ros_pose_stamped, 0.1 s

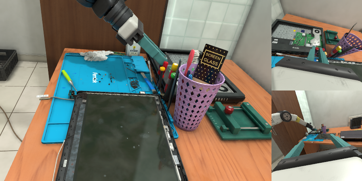R 562 -24 256, 30 95 -7, 95 -30 1, 110. L 771 740 103, 65 45 -62, 61 -79 6, 16. Camera 1041 243 343, -48 69 -54, 77 62 12
right_pose: {position: {x: 0.5620, y: -0.0239, z: 0.2558}, orientation: {x: -0.590, y: -0.433, z: -0.551, w: 0.400}}
right_gripper: {position: 0.1100}
left_pose: {position: {x: 0.7705, y: 0.7398, z: 0.1033}, orientation: {x: -0.847, y: -0.301, z: -0.423, w: 0.114}}
left_gripper: {position: 0.0158}

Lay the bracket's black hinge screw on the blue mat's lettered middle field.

right_pose: {position: {x: 0.5618, y: -0.0240, z: 0.2559}, orientation: {x: -0.590, y: -0.433, z: -0.552, w: 0.400}}
left_pose: {position: {x: 0.7592, y: 0.7329, z: 0.1057}, orientation: {x: -0.847, y: -0.301, z: -0.423, w: 0.114}}
